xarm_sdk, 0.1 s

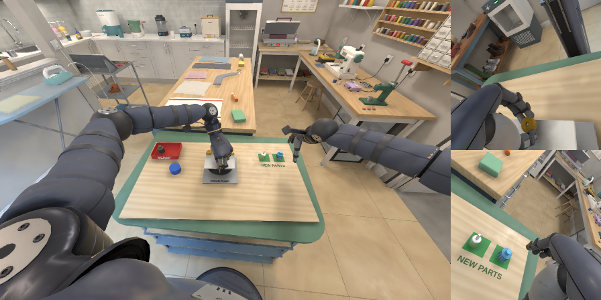R 671 -72 167, 0 0 -100, 97 24 0, 96, tips 15 -12 123, 21 106 124, 4 106 125, -13 107 122, -28 104 102. L 502 212 133, 0 0 -100, 62 79 1, 15, tips 15 -33 124, 23 -62 124, 6 -63 125, -10 -41 58, -21 -40 53. Base. Head 22 46. Camera 125 30 647, 65 26 -72, 38 -93 0
right.set_servo_cartesian([671.1, -71.7, 167.2, -180.0, 0.3, 104.1])
right.set_gripper_position(850)
right.move_thumb(14.9, -12.1, 123.1)
right.move_index(21.1, 105.7, 124.2)
right.move_middle(4.0, 106.3, 125.3)
right.move_ring(-12.5, 106.7, 121.6)
right.move_little(-28.2, 104.4, 102.2)
left.set_servo_cartesian([501.5, 211.9, 132.9, 179.7, -0.1, 141.9])
left.set_gripper_position(133)
left.move_thumb(14.8, -32.5, 123.6)
left.move_index(23.4, -62.5, 124.5)
left.move_middle(6.4, -62.6, 124.9)
left.move_ring(-9.6, -40.7, 58.1)
left.move_little(-21.2, -40.4, 52.7)
base.move(0.0, 0.0, 0.0)
head.move(22.1, 45.8)

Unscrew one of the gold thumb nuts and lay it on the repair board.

right.set_servo_cartesian([670.9, -71.8, 167.7, -180.0, 0.3, 104.1])
left.set_servo_cartesian([500.4, 212.5, 133.7, 179.7, -0.1, 168.4])
left.set_gripper_position(4)
left.move_thumb(18.3, -54.2, 115.7)
left.move_index(21.6, -52.3, 121.7)
left.move_middle(5.9, -51.4, 119.9)
left.move_ring(-9.7, -41.1, 57.4)
left.move_little(-20.9, -41.3, 51.3)
